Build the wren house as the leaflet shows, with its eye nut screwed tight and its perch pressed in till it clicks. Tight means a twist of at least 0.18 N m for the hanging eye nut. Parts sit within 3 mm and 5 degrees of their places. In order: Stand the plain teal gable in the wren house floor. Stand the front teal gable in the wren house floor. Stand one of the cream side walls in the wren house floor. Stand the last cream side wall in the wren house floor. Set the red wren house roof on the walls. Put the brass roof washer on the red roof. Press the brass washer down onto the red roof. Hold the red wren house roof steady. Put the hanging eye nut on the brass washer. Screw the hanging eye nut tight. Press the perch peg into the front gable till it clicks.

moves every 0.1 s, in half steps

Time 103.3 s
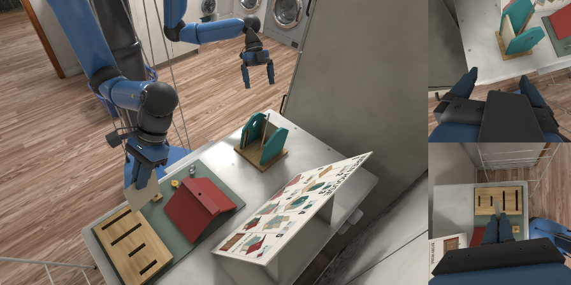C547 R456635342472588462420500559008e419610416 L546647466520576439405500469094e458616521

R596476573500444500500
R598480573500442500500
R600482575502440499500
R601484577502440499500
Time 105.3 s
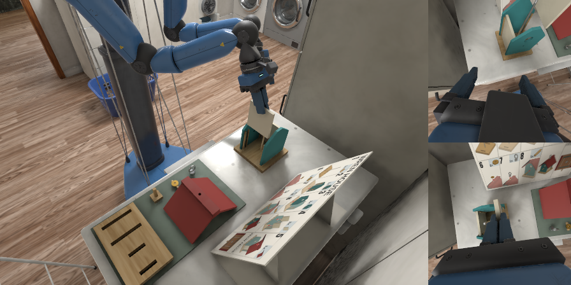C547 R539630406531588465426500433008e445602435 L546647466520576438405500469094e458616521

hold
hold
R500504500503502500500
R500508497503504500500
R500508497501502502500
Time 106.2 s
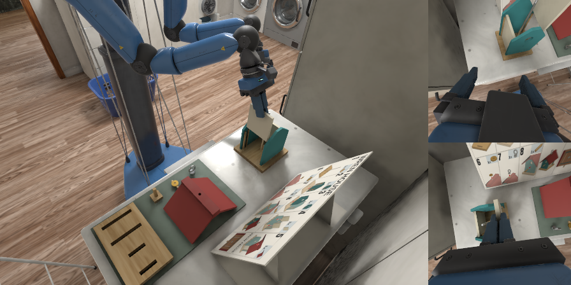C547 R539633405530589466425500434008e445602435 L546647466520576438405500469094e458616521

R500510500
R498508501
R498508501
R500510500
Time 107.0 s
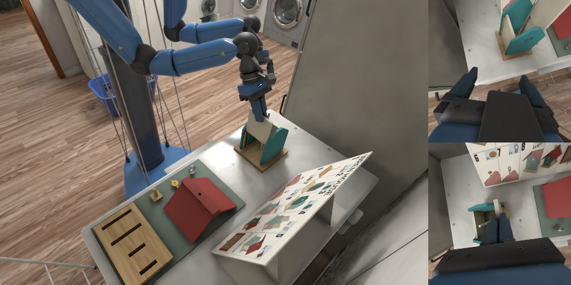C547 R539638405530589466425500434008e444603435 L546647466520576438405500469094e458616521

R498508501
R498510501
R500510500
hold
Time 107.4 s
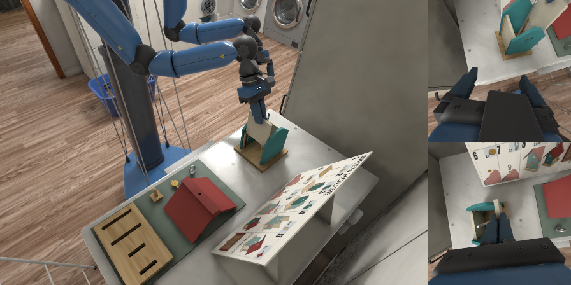C547 R539640405530589466425500434008e444603435 L546647466520576438405500469094e458616521

hold
hold
R500516500
R500536500
R500548500
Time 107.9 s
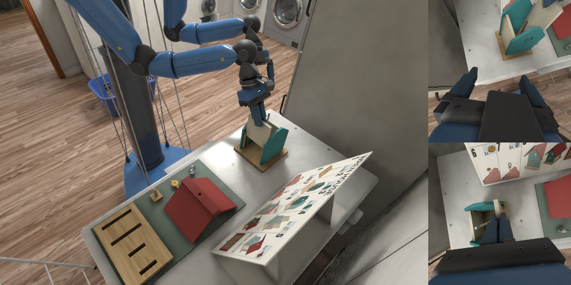C547 R539644405530589466425500434008e443603435 L546647466520576438405500469094e458616521

R498550501
R498552501
R498552501
R500544500
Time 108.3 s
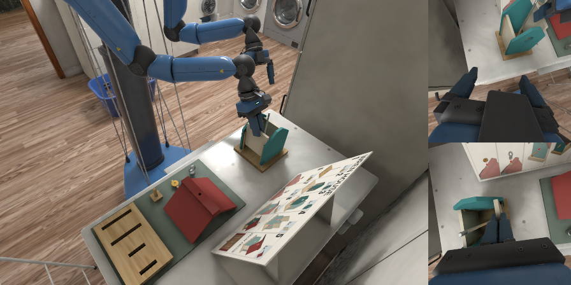C547 R539656405530589466425500434008e442604435 L546647466520576438405500469094e458616521

R500534500
R500524500
R498516501
hold
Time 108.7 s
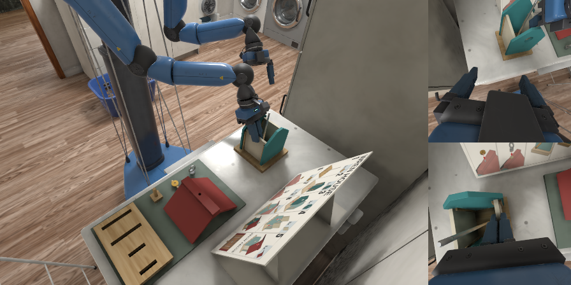C547 R539662405530589465425500434008e442604435 L546647466520576438405500469094e458616521

hold
hold
R500504500501500502514
hold
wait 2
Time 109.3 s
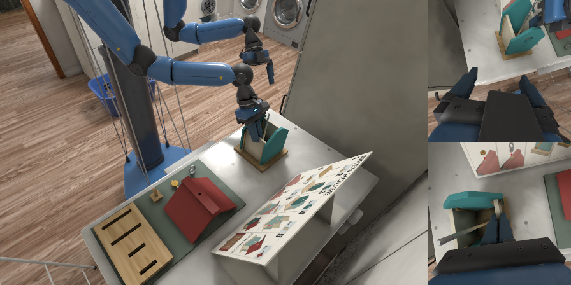C547 R539662405530589465425500434012e442604435 L546647466520576438405500469094e458616521

hold
hold
R498494501
R493478508
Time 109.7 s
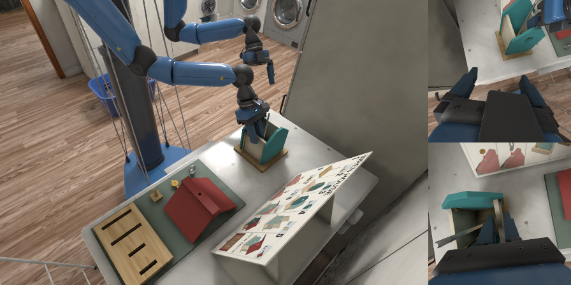C547 R539662405530589465425500434022e442604435 L546647466520576438405500469094e458616521

R484460512499500498500
R465442507
R446436491499500498509
R429460456496502498500
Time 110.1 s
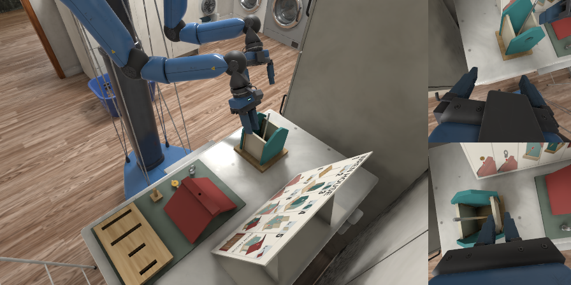C547 R532650406531588465425500434022e435608436 L546647466520576438405500469094e458616521

R416488423494502495517
R413500408492502493500
R413502405492504493520
R414502407491504494500
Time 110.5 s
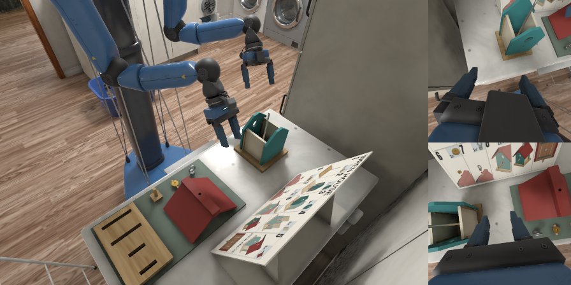C547 R513649388535585460424501435047e417614434 L546647466520576438405500469094e458616521

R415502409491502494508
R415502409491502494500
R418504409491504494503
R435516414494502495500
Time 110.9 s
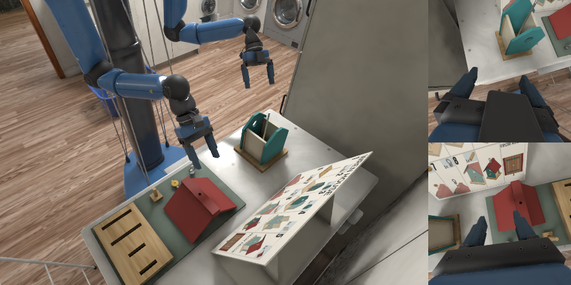C547 R494650367538580454423500437058e405616435 L546647466520576438405500469094e458616521

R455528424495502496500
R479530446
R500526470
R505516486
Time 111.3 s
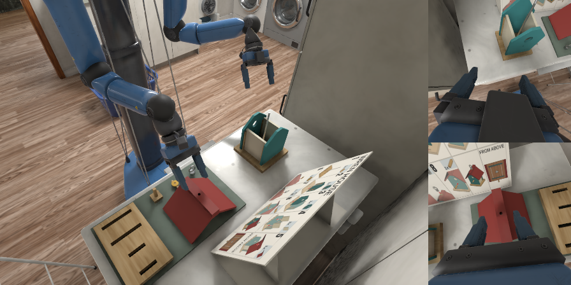C547 R488656355539579452422500437058e404616434 L546647466520576439405500469094e458616521

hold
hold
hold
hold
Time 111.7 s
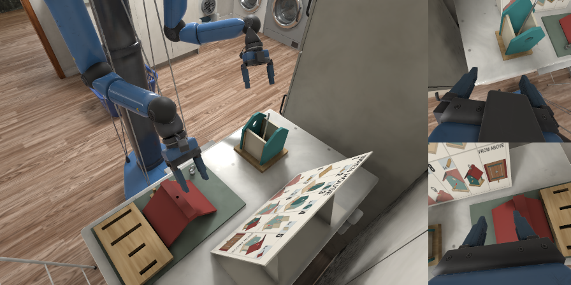C547 R488656355539579452422500437058e404616433 L546647466520576438405500469094e458616521

R489500498500502500500
R478500497500504500500
R464500495500506500500
R458498494500508500500
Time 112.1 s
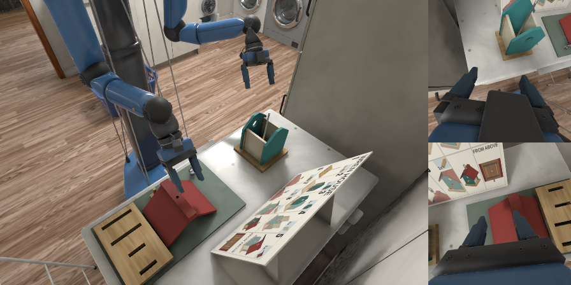C547 R484656354537579451420500440058e402617435 L546647466520576438405500469094e458616521

R465498497500508500500
R475500497
hold
R499500498
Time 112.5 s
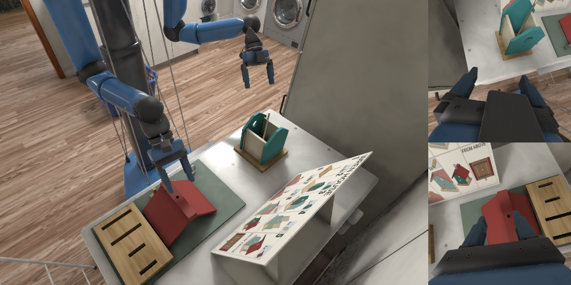C547 R478656353536579450418500442058e399617437 L546647466520576438405500469094e458616521

hold
hold
R495488504504506495500
R492478509507514490500
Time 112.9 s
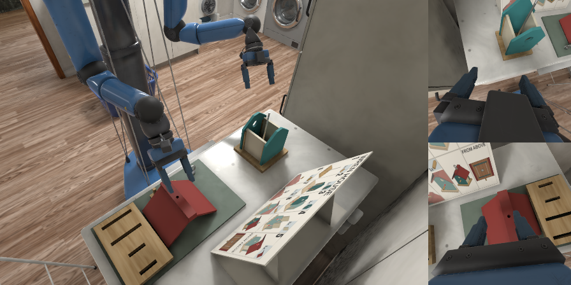C547 R478655353536579450417502444058e399617438 L546647466520576438405500469094e458616521

R490478510511526484500
R492478509516534478500
R493480508521540474500
R493480508523546470500
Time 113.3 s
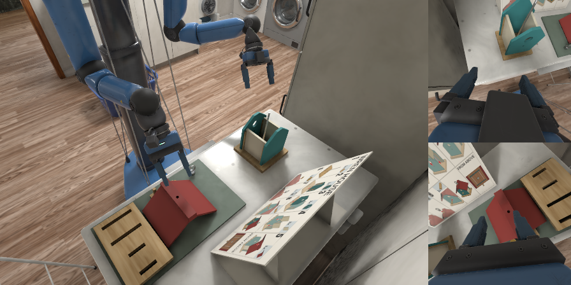C547 R476650355536579450408521467058e397617439 L546647466520576438405500469094e458616521

R492480506523546470500
R492480506523546470500
R492480506523546470500
R492480506523546470500
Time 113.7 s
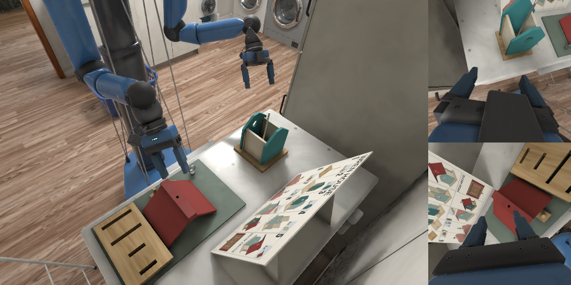C547 R474646357537579451411546507058e396617440 L546647466520576438405500469094e458616521

R490482507523548470500
R492480506523548470500
R491480504523546470500
R490482503523546470500
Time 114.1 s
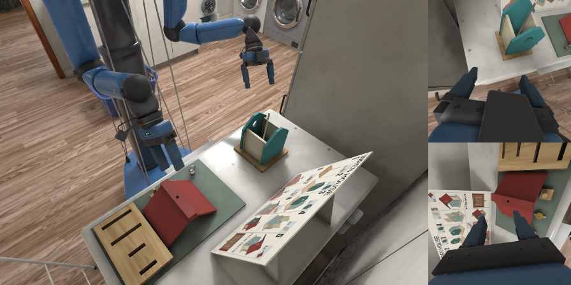C547 R472642358537579451434560545058e395617441 L546647466520576438405500469094e458616521

R489488498523546470500
R488496491523546470500
R490508490525546471500
R494516492525546471500
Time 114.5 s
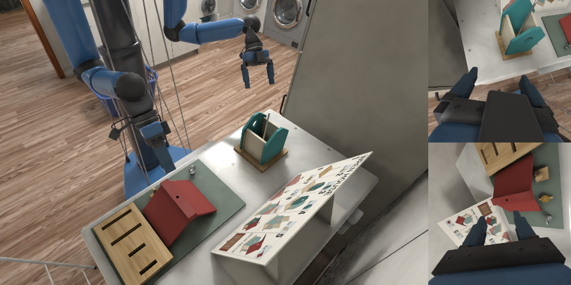C547 R470641357538579452470560574058e395617441 L546647466520576438405500469094e458616521

R496520495524546472500
R498520497523546470500
R498522497523546470500
R499522496524546472500
